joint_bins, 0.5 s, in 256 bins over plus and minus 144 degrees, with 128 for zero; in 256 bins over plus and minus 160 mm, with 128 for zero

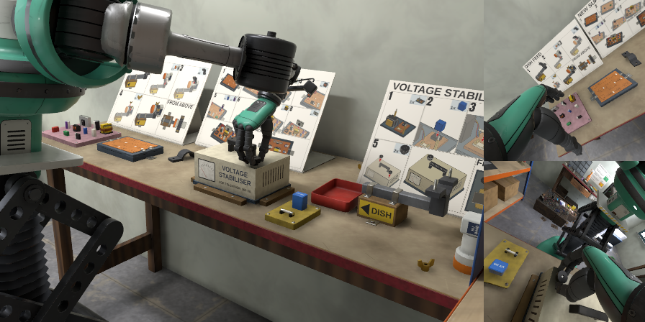R joints 82 41 -85 75 105 -108 -135, 461 -234 829, 0 0 -100, -99 16 0, 20, tips 15 28 124, 24 63 125, 6 62 125, -10 43 56, -22 42 51. L joints -1 47 45 125 61 -98 1, 389 452 981, 0 0 -100, -100 0 0, 96, tips 15 12 123, 21 -106 124, 4 -106 125, -13 -107 122, -28 -104 102. Torso joints 226. Base. Camera -419 -915 1192, 73 60 -32, 64 -77 1

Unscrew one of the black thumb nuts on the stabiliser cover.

123 139 134 135 136 146 159 84 128 124 128 128 132 128 128 134 128 128 125 131 128 128 128 128 128 128 128 128 128 128 255 128 128 128 128 128 128 128 128 128 128 128 128 128 128 128 128 128 128 128
